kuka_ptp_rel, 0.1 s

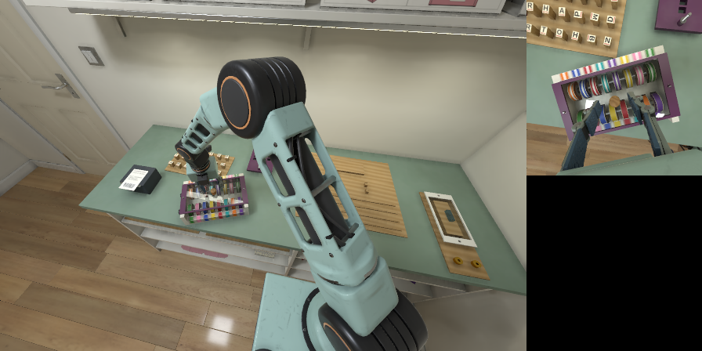R joints -44 46 14 93 -26 36 51, 393 452 919, 16 6 -99, 38 -92 0, 60. Torso joints 432. Base. Camera -5 151 1562, 61 13 -78, 20 -98 0

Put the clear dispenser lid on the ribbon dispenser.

PTP_REL {A1 0.34, A2 -2.30, A3 0.76, A4 0.65, A5 0.74, A6 1.69, A7 -0.40}
GRIP(62.2)
